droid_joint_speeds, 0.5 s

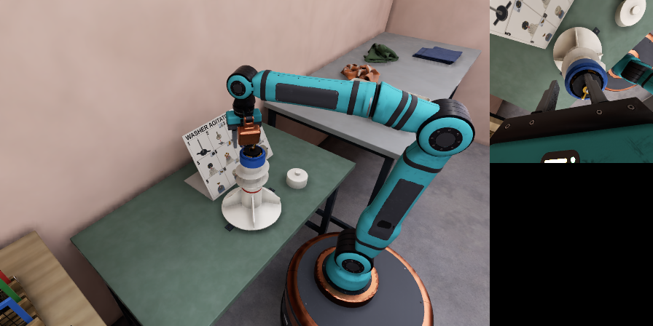R joints -13 -13 104 0 89 -122, 512 108 318, 0 1 -100, -71 -71 0, 49. Base. Camera 28 799 921, 44 -63 -64, -82 -57 0

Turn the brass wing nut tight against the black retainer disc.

[-0.19, -0.08, 0.06, 0.00, 0.01, -0.32, 0.55, 0.000, 0.000, 0.000]
